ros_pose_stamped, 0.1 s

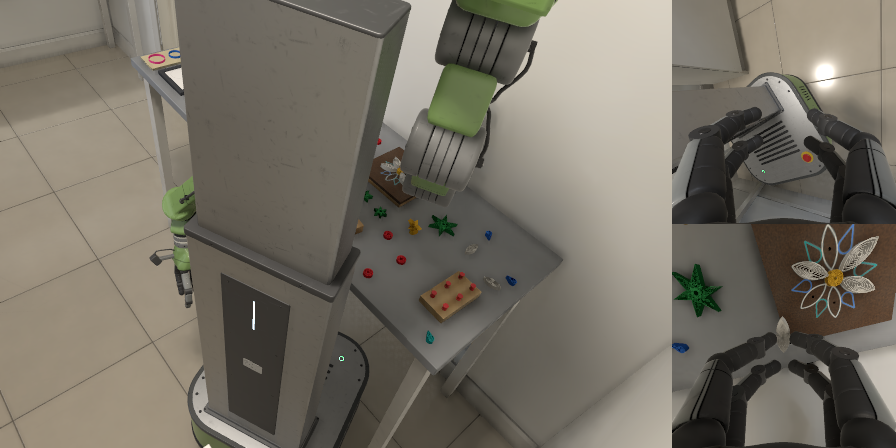R 434 -188 858, 4 -5 -100, 63 78 -1, 13, tips 18 -15 146, 18 14 146, -18 12 145, -18 -12 146. L -29 273 523, -33 -26 -91, 54 74 -41, 50, tips 18 33 147, 18 -33 147, -18 -33 147, -18 33 147. Base. Camera -598 -244 1630, 66 20 -73, 42 -90 13
right_pose: {position: {x: 0.4338, y: -0.1878, z: 0.8576}, orientation: {x: 0.332, y: 0.943, z: -0.016, w: 0.026}}
right_gripper: {position: 0.0130}
right_thumb: {thumb_x: 0.0184, thumb_y: -0.0149, thumb_z: 0.1460}
right_index: {index_x: 0.0184, index_y: 0.0141, index_z: 0.1465}
right_middle: {middle_x: -0.0184, middle_y: 0.0123, middle_z: 0.1454}
right_ring: {ring_x: -0.0184, ring_y: -0.0116, ring_z: 0.1457}
left_pose: {position: {x: -0.0287, y: 0.2729, z: 0.5227}, orientation: {x: -0.315, y: -0.924, z: 0.180, w: 0.119}}
left_gripper: {position: 0.0501}
left_thumb: {thumb_x: 0.0184, thumb_y: 0.0331, thumb_z: 0.1466}
left_index: {index_x: 0.0184, index_y: -0.0330, index_z: 0.1467}
left_middle: {middle_x: -0.0184, middle_y: -0.0330, middle_z: 0.1467}
left_ring: {ring_x: -0.0184, ring_y: 0.0328, ring_z: 0.1467}
base: {forward: 0.0000, left: 0.0000, turn_left: 0.000}

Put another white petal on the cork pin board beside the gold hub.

right_pose: {position: {x: 0.4543, y: -0.1332, z: 0.8612}, orientation: {x: 0.257, y: 0.964, z: -0.017, w: 0.068}}
right_gripper: {position: 0.0000}
right_thumb: {thumb_x: 0.0184, thumb_y: -0.0140, thumb_z: 0.1460}
right_index: {index_x: 0.0184, index_y: 0.0117, index_z: 0.1459}
right_middle: {middle_x: -0.0184, middle_y: 0.0127, middle_z: 0.1455}
right_ring: {ring_x: -0.0184, ring_y: -0.0112, ring_z: 0.1457}
left_pose: {position: {x: -0.0289, y: 0.2729, z: 0.5227}, orientation: {x: -0.315, y: -0.924, z: 0.180, w: 0.119}}
left_gripper: {position: 0.0502}
left_thumb: {thumb_x: 0.0184, thumb_y: 0.0329, thumb_z: 0.1465}
left_index: {index_x: 0.0184, index_y: -0.0333, index_z: 0.1467}
left_middle: {middle_x: -0.0184, middle_y: -0.0333, middle_z: 0.1467}
left_ring: {ring_x: -0.0184, ring_y: 0.0331, ring_z: 0.1467}
